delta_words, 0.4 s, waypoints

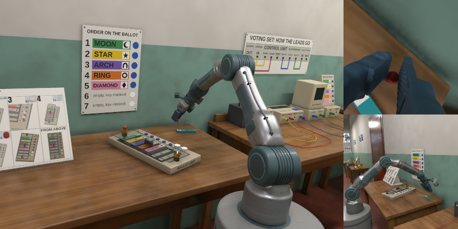R 75 485 1600, -37 81 46, 57 -19 80, 14. Base. Camera 551, 3 28 96, 100 -10 0

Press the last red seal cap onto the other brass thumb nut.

R left 4 up 56 near 125 tipaway 8 ccw 13 tipright 6 close 14 B500500500
